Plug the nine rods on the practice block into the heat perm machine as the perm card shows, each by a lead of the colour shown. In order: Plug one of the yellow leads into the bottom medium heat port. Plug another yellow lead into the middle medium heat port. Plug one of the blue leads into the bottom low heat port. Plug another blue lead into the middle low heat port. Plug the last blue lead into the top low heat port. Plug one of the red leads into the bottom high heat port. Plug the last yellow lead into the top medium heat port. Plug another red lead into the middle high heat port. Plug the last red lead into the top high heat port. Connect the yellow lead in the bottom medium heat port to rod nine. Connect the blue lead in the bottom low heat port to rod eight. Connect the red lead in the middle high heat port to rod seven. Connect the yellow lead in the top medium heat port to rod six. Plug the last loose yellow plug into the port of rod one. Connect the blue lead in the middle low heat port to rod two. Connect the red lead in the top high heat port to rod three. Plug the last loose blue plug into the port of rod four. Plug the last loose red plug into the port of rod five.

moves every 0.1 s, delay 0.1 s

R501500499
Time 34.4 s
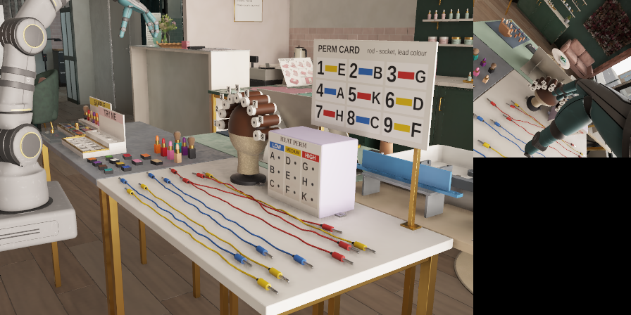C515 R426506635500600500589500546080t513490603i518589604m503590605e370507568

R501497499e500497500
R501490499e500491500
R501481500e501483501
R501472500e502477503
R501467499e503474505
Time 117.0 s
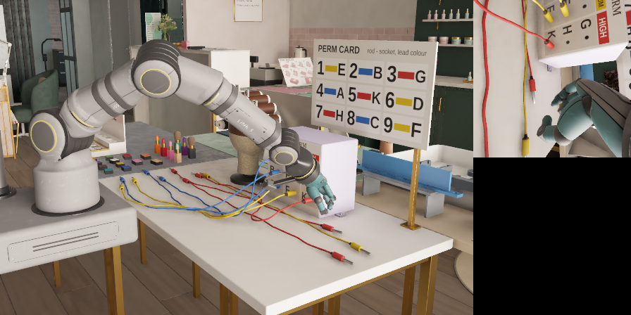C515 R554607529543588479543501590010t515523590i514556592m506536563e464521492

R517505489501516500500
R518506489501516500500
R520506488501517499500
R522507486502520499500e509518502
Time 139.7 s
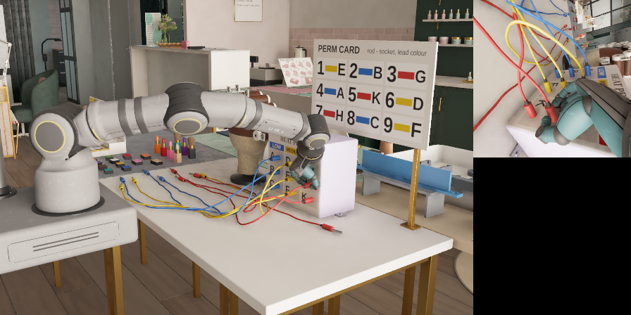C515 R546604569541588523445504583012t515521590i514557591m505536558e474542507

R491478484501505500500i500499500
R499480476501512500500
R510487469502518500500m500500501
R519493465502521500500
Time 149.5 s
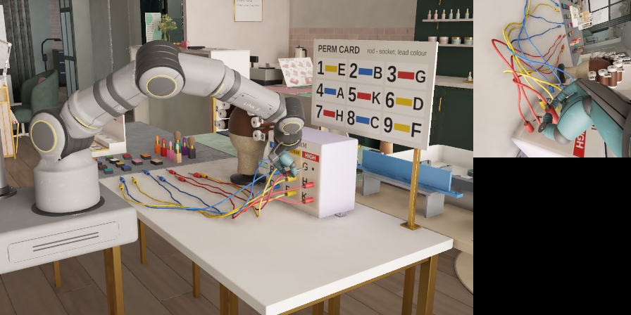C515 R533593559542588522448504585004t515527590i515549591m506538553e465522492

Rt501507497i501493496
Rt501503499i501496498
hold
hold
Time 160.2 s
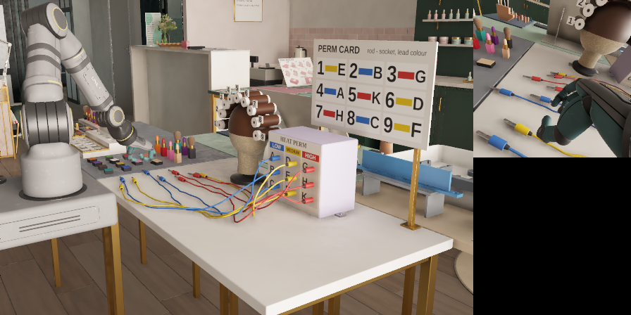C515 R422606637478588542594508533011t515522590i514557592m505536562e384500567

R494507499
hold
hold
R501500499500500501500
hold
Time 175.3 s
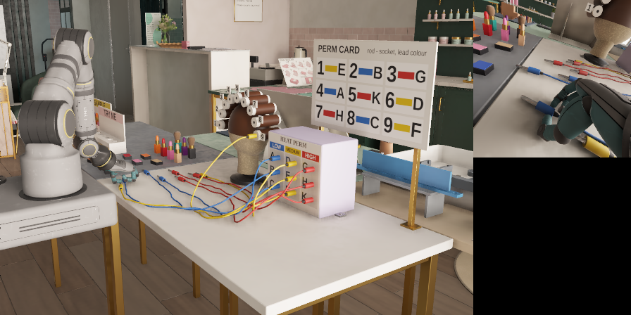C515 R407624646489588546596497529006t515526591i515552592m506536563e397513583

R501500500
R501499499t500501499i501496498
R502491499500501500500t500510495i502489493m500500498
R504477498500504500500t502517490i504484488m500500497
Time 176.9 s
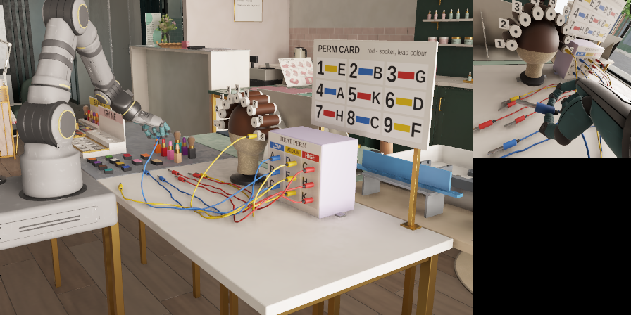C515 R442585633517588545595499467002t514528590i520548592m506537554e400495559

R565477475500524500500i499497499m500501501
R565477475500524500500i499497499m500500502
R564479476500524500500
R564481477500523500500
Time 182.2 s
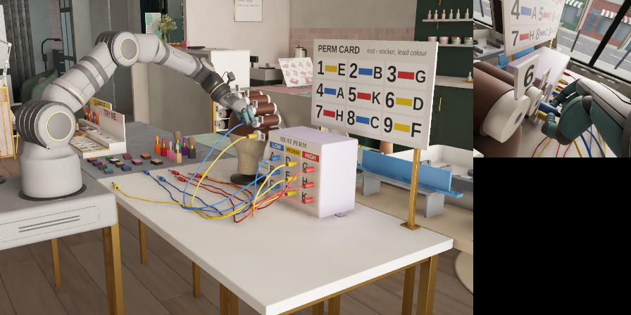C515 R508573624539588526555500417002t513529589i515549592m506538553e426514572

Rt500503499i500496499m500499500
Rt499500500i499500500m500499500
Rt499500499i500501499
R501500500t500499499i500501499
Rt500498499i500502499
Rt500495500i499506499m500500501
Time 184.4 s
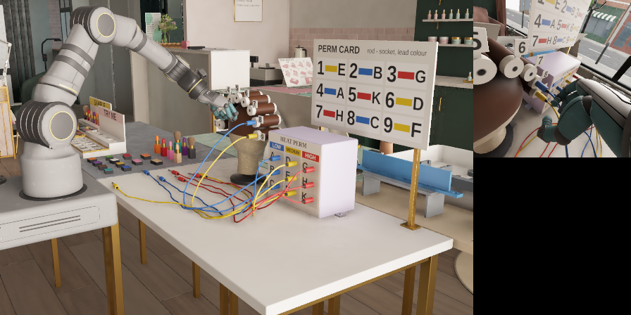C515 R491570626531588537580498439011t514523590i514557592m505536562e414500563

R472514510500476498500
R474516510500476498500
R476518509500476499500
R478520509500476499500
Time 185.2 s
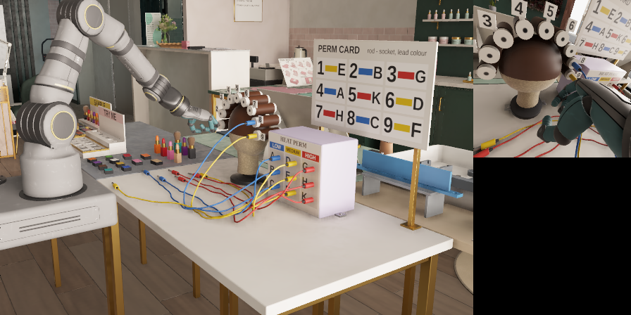C515 R474582633511587548599494490011t514523590i514557592m505536562e409496558

R485531507499476499500
R485531507499476499500
R485532508500476499500
R485531509500476499500
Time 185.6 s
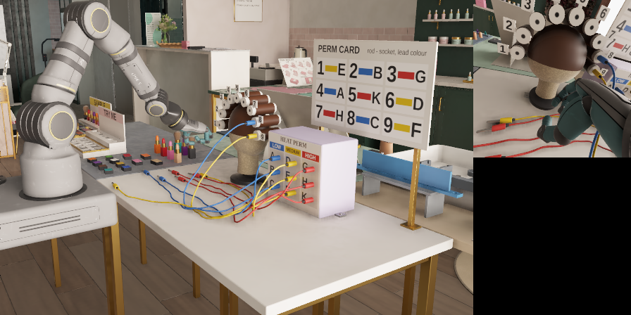C515 R468592635499588548598492516011t514523590i514557592m505536562e413498560

R485530510501476499500
R486529510501475499500
R486528510501476498500
R488526509501477498500
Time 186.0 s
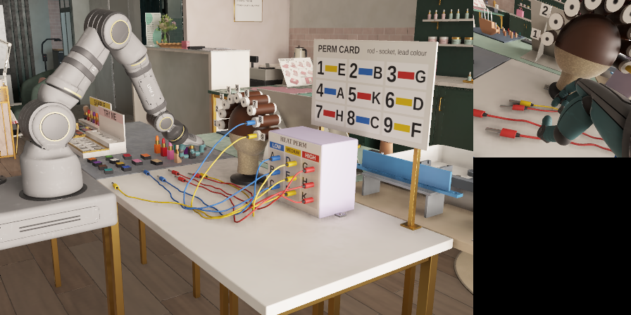C515 R462602638487588546590491542011t514523590i514557592m505536562e426504559

R489522508501481499500
R492517506501485499500
hold
hold
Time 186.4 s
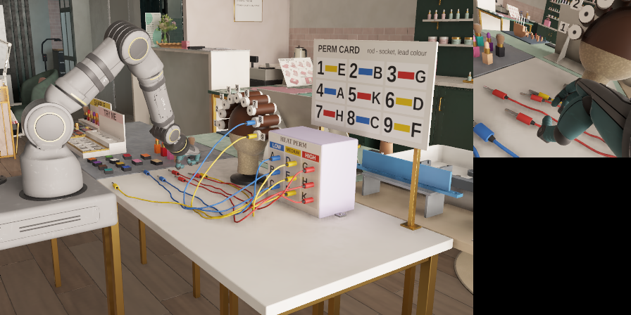C515 R458611641478588542577490563011t514523590i514557592m505536562e438512557

R500501500
hold
hold
hold
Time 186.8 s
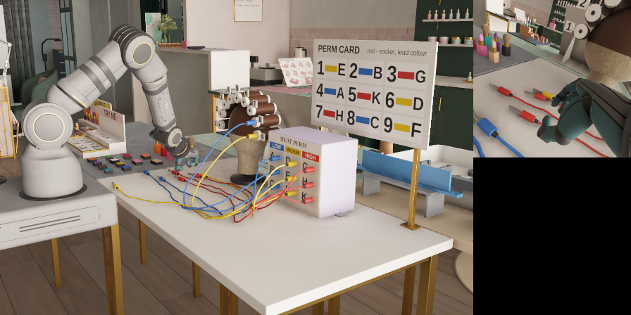C515 R458612641477588542576489564011t514523590i514557592m505536562e438513556

R498511505
R495522511
R494528514
R494526513
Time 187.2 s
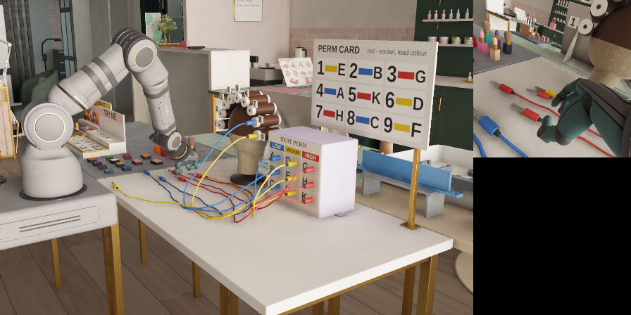C515 R457616643477588542576489564011t514523590i514557592m505536562e439515558

R495522511
R495519509t500502500i500497500
R497514506498501502500t500504500i500495500
R499508503496501504500
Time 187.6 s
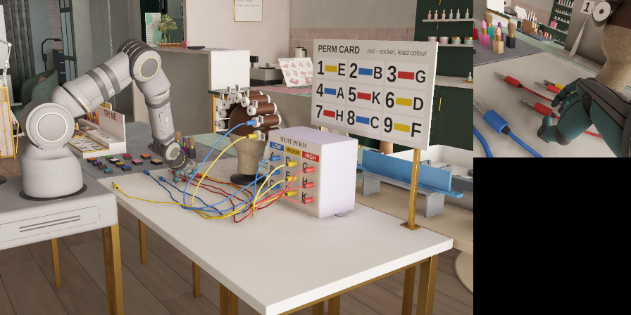C515 R455623647477588542576489564009t514524590i514555592m505536562e440521564

R500502501496500505500t500503500i500495500
R500501500496500505500i501496500
R501500500t500501501
R500497499t500501499i501496498
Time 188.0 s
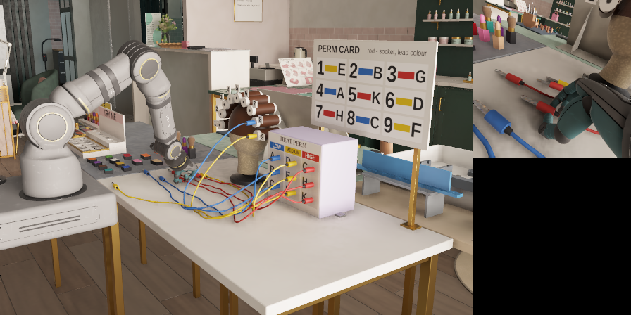C515 R455624648472588538577496564004t515527590i515551592m505536562e440522565

R501486499500502501500t501510495i502489493m500500498
R501473498500506500500t502516491i503484489m500500497
R503463497500513500500t501512494i502489493
R504459496500519500500t501509497i501492497m500500497
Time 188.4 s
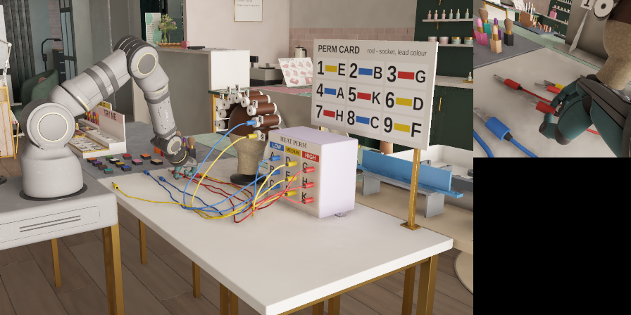C515 R455618647474588539580497560002t515528589i516548590m505536559e436516565

R505457495500523501500t501508497
R505457494500525500500t501509496m500500497
R505456494500525500500t502510495i502491495
R505457494500525500500t502511495i502489495m500500497
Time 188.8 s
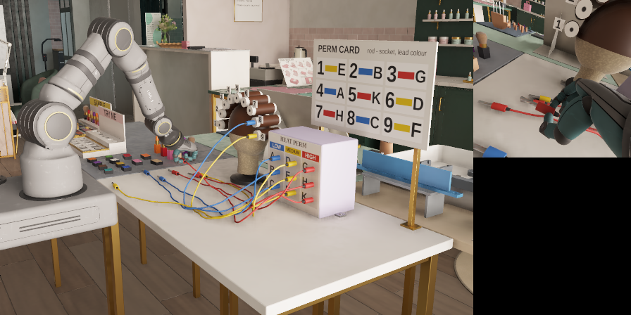C515 R457606646483588544592498540002t514528590i515549591m505536557e423507567

R506462494500523501500
R506468494500520500500
R507470495501517500500t501509496i502491495m500501498e460495503
R509469493501518499500t501508497i502492496e484491491
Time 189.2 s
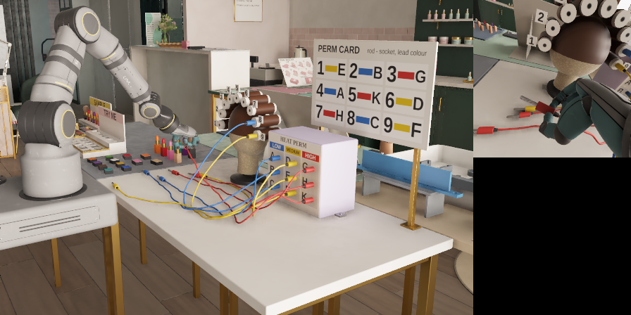C515 R459595644494588546599499516002t515528590i515548592m505536554e403501570

R512468487501521500500t501506497i501494497
R515470481500524501500t501503498i500496498
R516471478499525501500t500502499i499498499m500500501
R518473477499525501500t500504499i500497499m500500502
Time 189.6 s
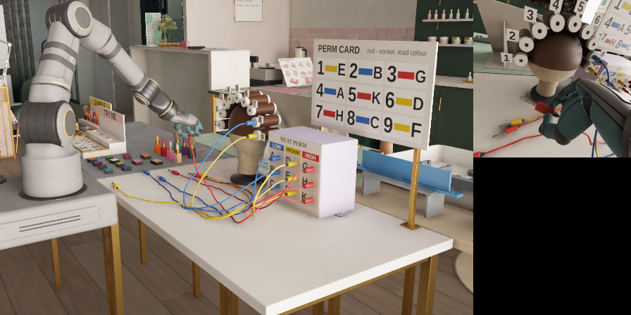C515 R463584640505588548600498492003t515527590i516548592m505537553e400498566

R520473475499525501500t501505498i501496498
R522473474500525501500t501506497i501495497
R522473474500525501500m500500499
R522474474500525500500t501507497i501494497
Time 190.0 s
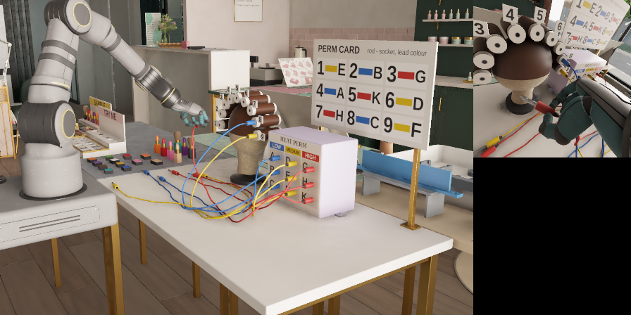C515 R470575632518588544593499465003t515527590i515549592m505537554e401496561

R522474475500525500500t501508497i502492496
R524475476500525500500t501509497
R526478478500526501500m500501499
R531486483500525501500t501506498i500494497
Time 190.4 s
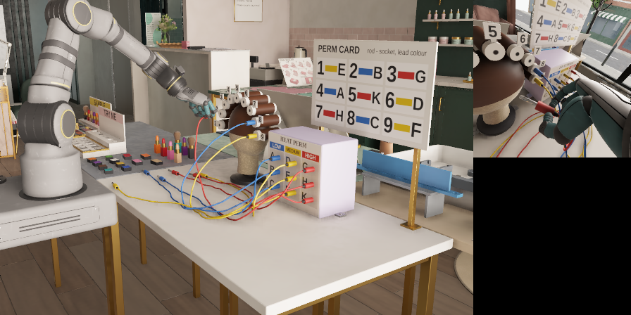C515 R479566623530588537577500437003t515528590i517549592m505537553e402495560

R536495489500524501500t500503498i499496498
R536502495500520500500m500499501
R532505498500516500500t500504498
R521504499500510500500t501506498
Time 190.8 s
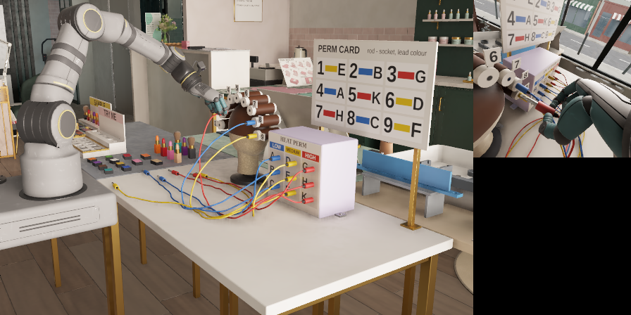C515 R489565620537588529561500421003t515527590i515549592m505538553e406500566

R511502499i501495497
Rm500501500
R501500499500501499500t501504499i501497499
Rm500500501
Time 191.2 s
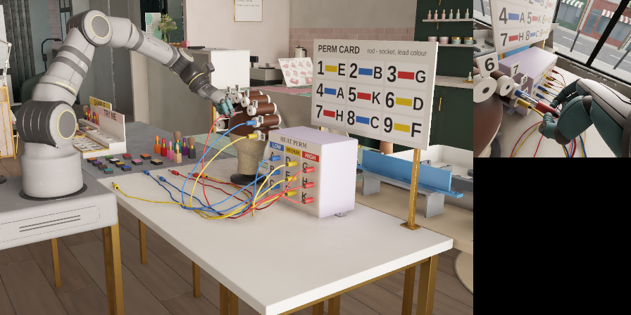C515 R493566620539588526556500417003t515527590i515549592m505538553e410503570

Rt500504498
Ri500496498
R502499500
R506499503500501501500
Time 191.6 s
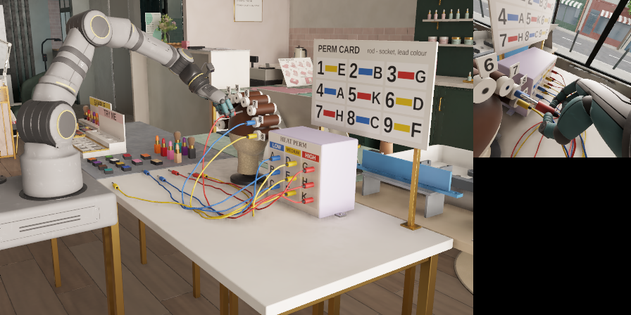C515 R493566620539588526555500417003t515527590i515549593m505537554e410503571

R511500507500502501500
R512501508
R511500506
R509500504m500500501
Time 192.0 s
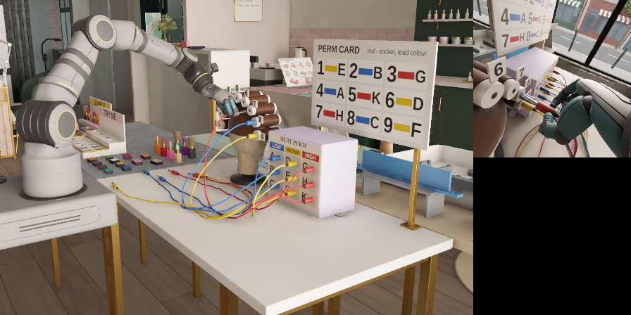C515 R496566622539589525554500416003t515527590i515549593m505537554e412506573

R508500503
R508500504e502507507
R506499504
R504499503
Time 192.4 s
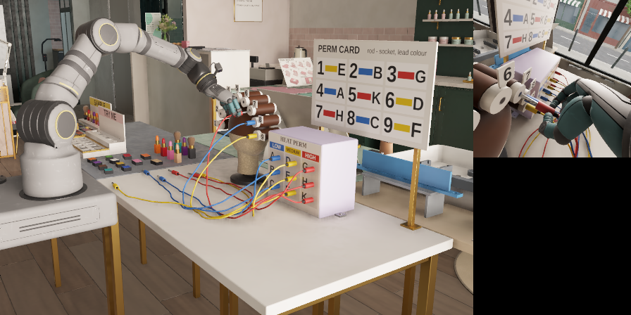C515 R498566623539589525554500416003t515527590i515549593m505537555e414508574

hold
hold
hold
R502497499i501495497
R503494500t501508497i502492496
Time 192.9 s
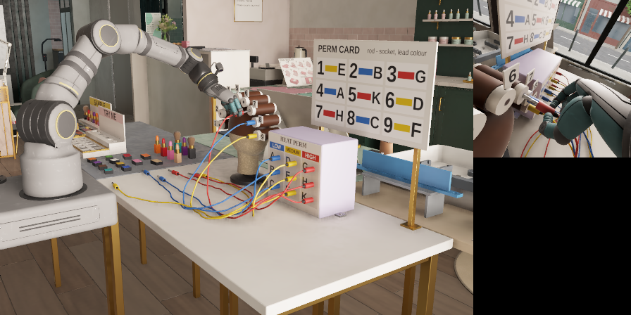C515 R499566624539588525554500416003t515527590i515549593m505537555e414509576

R505494502t501511495i502489494m500500499
R507496504
R509499506m500500498e510508502
R509500506e512509502
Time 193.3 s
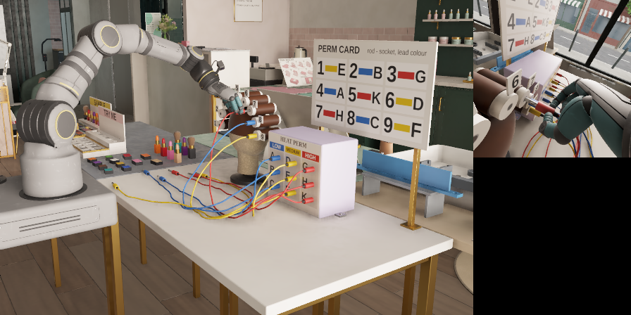C515 R500565625539588525554500416002t515528590i515548592m505537555e415510576

R510501507t502513494i503487493m500501499
R511501507t502515492i503486491
R511500507t503517490i504484489
R512501508t504519489i504482487
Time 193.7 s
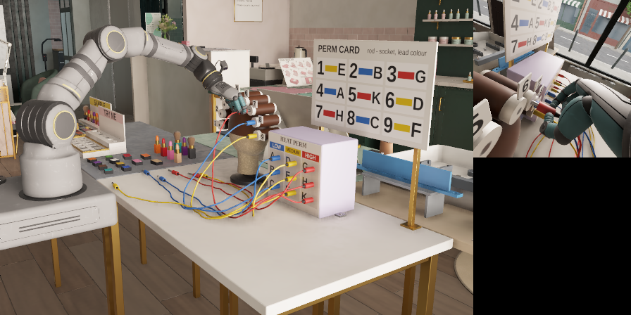C515 R502565626539589525554500416002t514528590i515548592m505538553e418513577

R514501509t505520488i505480486
R513502509t505521487i505479485e514513503
R510501506
R508501505t504521487i505479484
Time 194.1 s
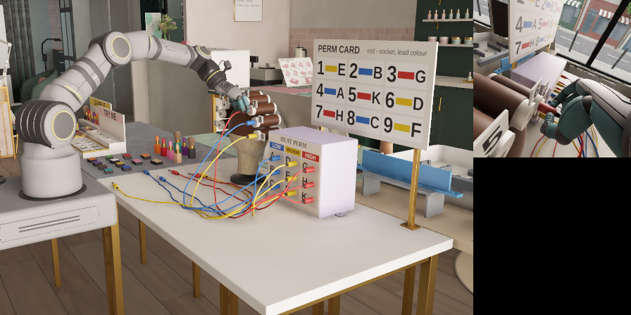C515 R505565628539589525553500415002t513529589i515549592m505538553e422517578

hold
hold
hold
R503500501t506519489i505480485m500500499
R500500498t505515493i504483489
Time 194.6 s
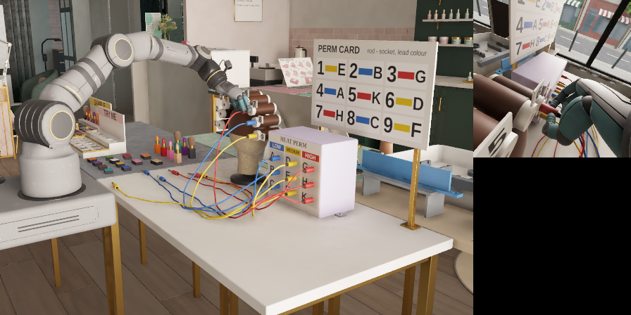C515 R505564629539588525553500415002t511529589i515549592m505538553e422517578

R500499497t505510495i503487492
R500500498500500500500t503507497i502491495
Rt500503499i501497499
Rt499501499i500501500
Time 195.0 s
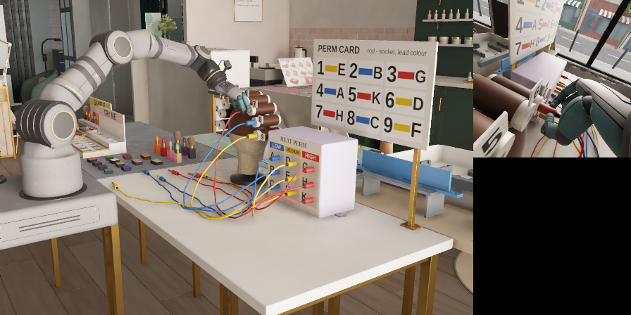C515 R505564628539588525554500416002t513528590i515548592m505538552e421515577

Rt499500499i499502500
Rt499499500i499502500
Rt500498500i500502500
Rt499494500i499506499m500500502
Rt501493500m500499505
Rt502496501m500499507
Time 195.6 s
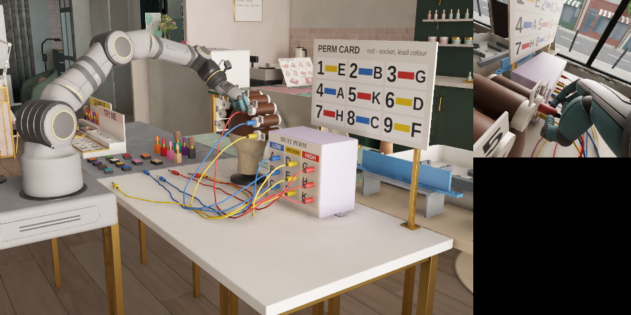C515 R505565628539588525553500415008t511525590i515553592m505538553e421515577

R497494498t503500501i500501500m500499506
R490485494500499500500t502502501m500500505
R482481493499495500500m500500503
R475487498497489500500m500500502
